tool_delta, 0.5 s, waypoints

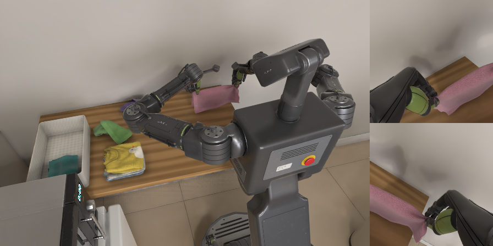R 222 804 1079, -17 99 4, -25 -8 97, 1, tips 15 37 124, 22 52 126, 3 54 125, -13 47 121, -28 49 109. L 28 802 1033, 13 98 11, 25 8 -97, 1, tips 15 -30 124, 19 -46 124, 4 -46 125, -13 -47 122, -28 -49 109. Base. Camera 1863, -2 71 71, 100 3 0

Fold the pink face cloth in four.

R487507499499500501499t502521492i497486495m501495498r500500500l500500500 L513490502500500502499t502478493i501509495m501505497l500499500 B500500500
